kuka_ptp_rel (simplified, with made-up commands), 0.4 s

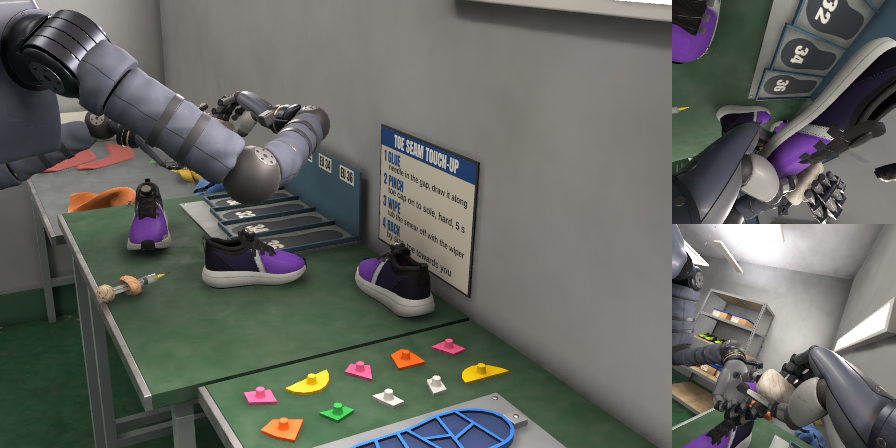R joints 35 44 -35 86 141 -69 -69, 494 -131 1144, -16 80 -58, 20 60 77, 32, tips 18 24 124, 21 71 125, 3 69 125, -12 68 121, -27 67 109. L joints 12 13 -36 114 -129 48 -25, 476 -92 1112, 42 -84 34, -8 34 94, 21, tips 15 -28 124, 21 -66 124, 4 -62 125, -13 -56 120, -28 -62 109. Torso joints 846. Base. Camera -666 -1238 1504, 77 54 -34, 57 -82 0

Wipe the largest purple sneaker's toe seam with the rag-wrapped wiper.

R: PTP_REL {A1 -1.67, A2 1.38, A3 0.77, A4 2.54, A5 0.30, A6 -0.15, A7 0.86}
R: GRIP(16.8)
R: SET_thumb({thumb_x -1.0, thumb_y 0.8, thumb_z 0.2})
L: PTP_REL {A1 0.05, A2 0.01, A3 0.02, A4 -0.10, A5 0.11, A6 -0.02, A7 -0.06}
L: GRIP(6.5)
